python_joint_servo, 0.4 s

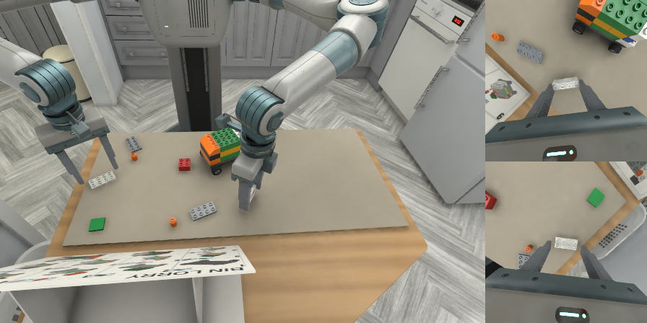R joints 95 42 -106 105 -90 77 30, 595 -225 51, 0 0 -100, 54 -84 0, 76. L joints 94 28 -105 83 -85 77 -67, 688 169 50, 0 0 -100, -86 51 0, 63. Torso joints 570. Base. Camera 1064 92 594, -67 9 -74, 8 100 5
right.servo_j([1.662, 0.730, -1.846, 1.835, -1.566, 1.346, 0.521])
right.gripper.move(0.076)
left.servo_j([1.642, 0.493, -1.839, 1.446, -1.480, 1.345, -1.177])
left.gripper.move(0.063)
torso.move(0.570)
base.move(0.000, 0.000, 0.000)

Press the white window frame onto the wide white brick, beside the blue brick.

right.servo_j([1.666, 0.730, -1.844, 1.836, -1.563, 1.349, 0.521])
left.servo_j([1.815, 0.584, -1.826, 1.701, -1.389, 1.426, -0.719])
left.gripper.move(0.053)
torso.move(0.568)
